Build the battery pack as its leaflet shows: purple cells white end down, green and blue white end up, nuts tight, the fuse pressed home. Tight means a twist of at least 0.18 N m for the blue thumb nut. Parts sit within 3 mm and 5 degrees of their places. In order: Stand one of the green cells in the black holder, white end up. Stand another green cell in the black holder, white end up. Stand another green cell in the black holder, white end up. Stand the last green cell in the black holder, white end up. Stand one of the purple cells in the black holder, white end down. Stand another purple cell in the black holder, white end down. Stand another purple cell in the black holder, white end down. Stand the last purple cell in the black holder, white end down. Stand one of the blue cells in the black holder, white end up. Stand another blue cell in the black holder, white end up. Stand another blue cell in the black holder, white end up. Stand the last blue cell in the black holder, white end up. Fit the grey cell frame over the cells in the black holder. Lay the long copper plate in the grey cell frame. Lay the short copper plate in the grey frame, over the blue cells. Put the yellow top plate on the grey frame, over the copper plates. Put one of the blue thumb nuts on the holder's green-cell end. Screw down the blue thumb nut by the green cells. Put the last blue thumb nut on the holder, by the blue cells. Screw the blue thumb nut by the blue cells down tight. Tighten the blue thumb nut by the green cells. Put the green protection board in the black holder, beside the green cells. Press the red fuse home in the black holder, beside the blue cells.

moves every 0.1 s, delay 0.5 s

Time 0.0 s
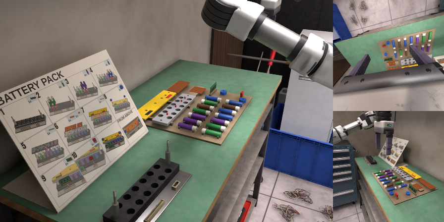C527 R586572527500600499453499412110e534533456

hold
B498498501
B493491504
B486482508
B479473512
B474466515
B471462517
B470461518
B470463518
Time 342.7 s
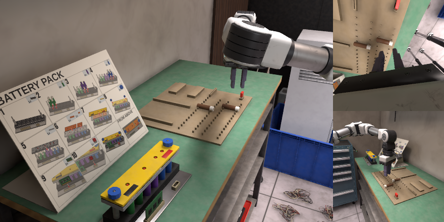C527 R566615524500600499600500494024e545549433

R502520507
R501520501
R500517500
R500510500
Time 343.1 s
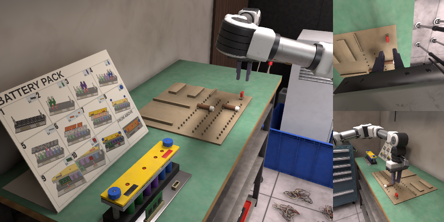C527 R575617543500600499591500458024e544552457

R500505500
hold
hold
hold
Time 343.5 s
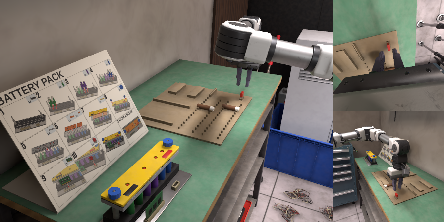C527 R576624546499600500588501453024e544556462

hold
hold
R500502500
R500504500
R500508500500499500500
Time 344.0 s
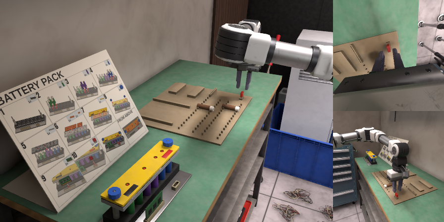C527 R576627546499600500588501453024e544557462

R500511500500498500500
R500514500500498500500
R500514500500498500500
R500510500
R500505500500499500500
R500502500
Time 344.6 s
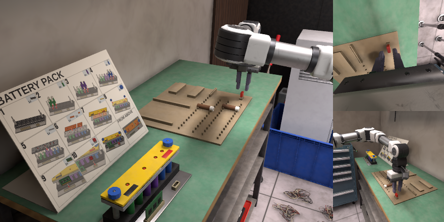C527 R576628546499600500589501454024e544558462

hold
hold
R500500500500500500476
hold
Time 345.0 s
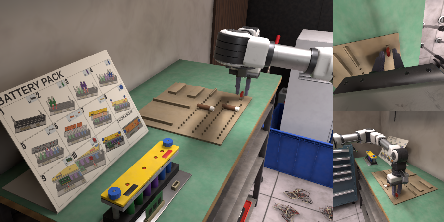C527 R576633546500600500590500456024e543561463

hold
hold
hold
hold
hold
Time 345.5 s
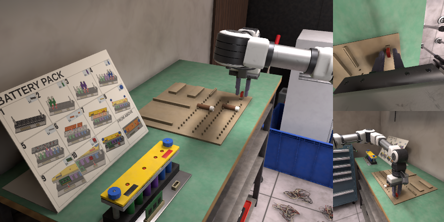C527 R576634546500600500590501456024e543561463

hold
R500498500
R500496500
R500492500e500501500
R500487500e500499499
R500481499e500492496
R499478497
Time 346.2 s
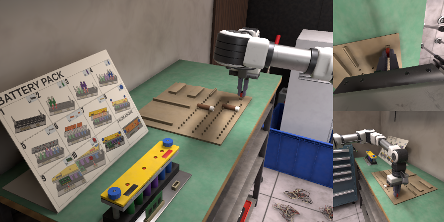C527 R576634546500600500590500456008e543561463

R496480491
R491485483
R484492468
R479497454500501500500
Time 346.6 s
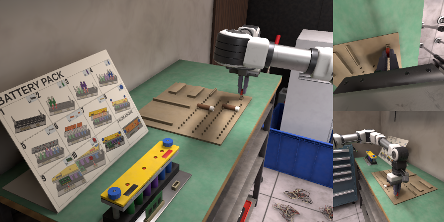C527 R576631546500600500590500456008e543561462

R475499441
R474500434499501500500
R474501430
R475501429499501499500
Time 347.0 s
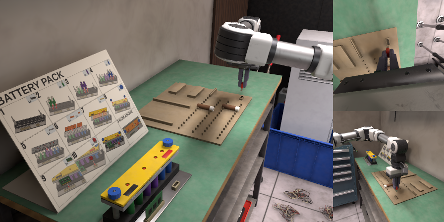C527 R574623542499600500590501456008e543556458

R476500428499501499500
R476499428
R476499428499501500500
R475500428e545508439
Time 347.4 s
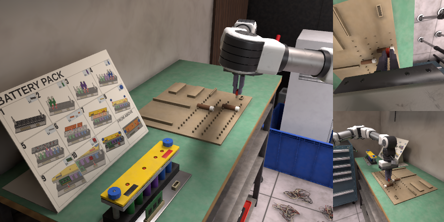C527 R565622520499600501590501455008e543555432

R474500430499501500500
R473499431
R470499433499501500500
R468499435
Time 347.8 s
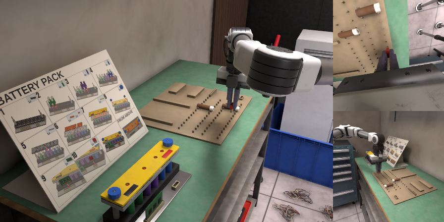C527 R554622491500600501589500454008e554556401

R466500438499501500500
R463500440
R459500444499501501500
R456501448500502501500
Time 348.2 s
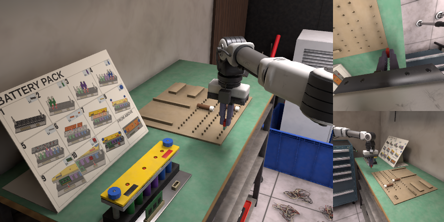C527 R544622463501600500588500453008e574559377

R456503456
R460505465500501501500
R469510477499501501500
R478514486
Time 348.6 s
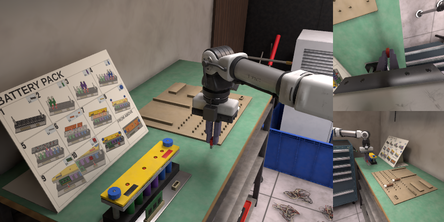C527 R529621437501600500588499452008e587560367

R488516494
R495516498
R499511500
R500506501
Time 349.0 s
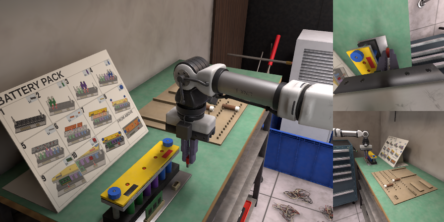C527 R512623418501600501587500450008e587562367

hold
hold
R500500500
hold
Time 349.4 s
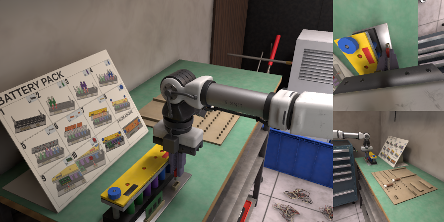C527 R506629414500600500586500450008e584565369

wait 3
R500501500
R499501499
R498503498499501499500
R498504499
R499505500
R500505500
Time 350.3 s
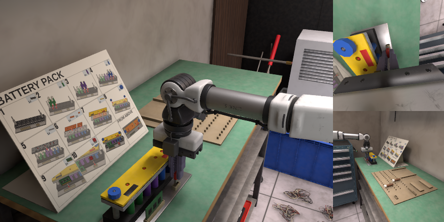C527 R506630414500600500586500450008e584566369

R500505499
R500506500
R500508500
R500509500
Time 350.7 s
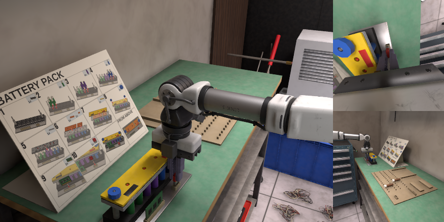C527 R505632414501600499586499449008e583566369

R500509500
R500511500
R500511500
R500501500
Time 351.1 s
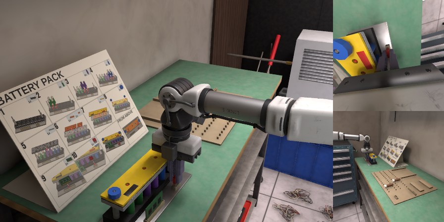C527 R505633414501600499586499449008e583567369

hold
hold
hold
hold
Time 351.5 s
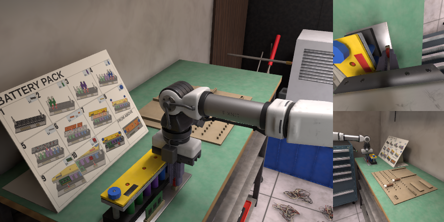C527 R505635414501600499586499449008e583568369

hold
hold
R500500500
R500499500
R500498500
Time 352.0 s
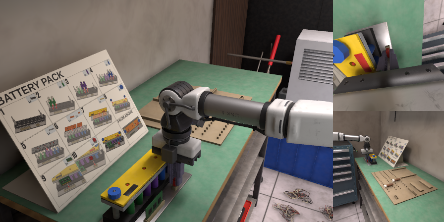C527 R505635414501600499586499449008e583568369

R500497500
hold
hold
R500498500
R500499500
R500500500
R500501500
hold
hold
hold
R500501500500500500510
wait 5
R500499500
